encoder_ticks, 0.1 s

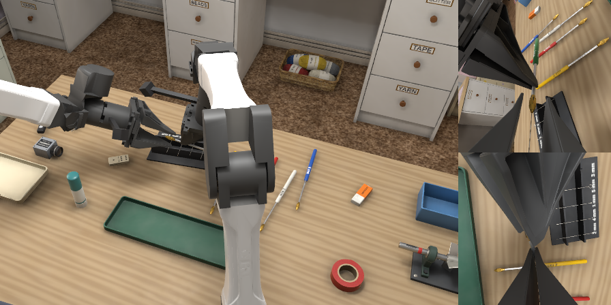R joints 22 24 76 72 84 107, 434 -82 930, 10 15 -98, 99 9 11, 3. L joints 27 22 113 -13 51 90, 429 -48 930, 30 -86 -40, -46 24 -86, 26. Camera -261 -332 1642, 68 15 -71, 23 -97 2
2303,2322,2908,2862,3004,3269,3,2357,2293,3329,1899,2628,3069,26

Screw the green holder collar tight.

2303,2322,2908,2862,3004,3269,0,2357,2293,3329,1901,2622,3070,26
